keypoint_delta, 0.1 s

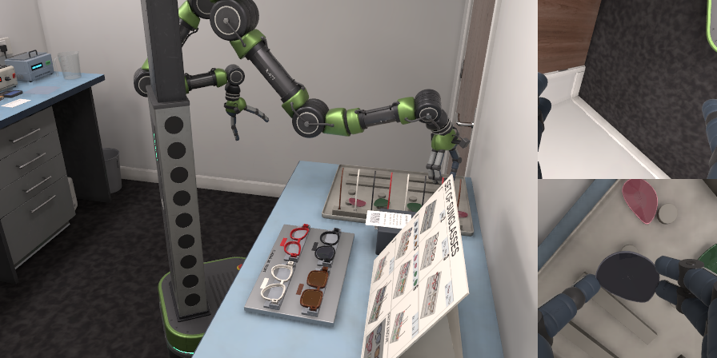R 520 668 1340, 8 97 -22, -84 -6 -55, 46, tips 0 -32 145, 12 31 147, -12 31 147. L -87 734 1971, 53 85 0, -84 53 -7, 126, tips 0 75 145, 12 -74 147, -12 -74 147. Base. Camera 1652, -1 44 90, 100 2 0

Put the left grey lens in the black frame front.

R457475517512481444555467443t500504499i500496499m500496499 L500500500 B500500500
